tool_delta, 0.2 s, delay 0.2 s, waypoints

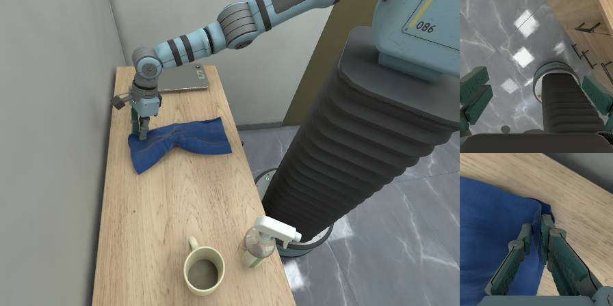R -210 547 475, -20 97 -15, -64 -2 77, 12. L 447 370 -41, 0 100 0, -90 0 45, 120. Camera 1374, 10 79 61, 99 -13 0

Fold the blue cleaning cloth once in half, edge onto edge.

R506515497495508499501 L499500500
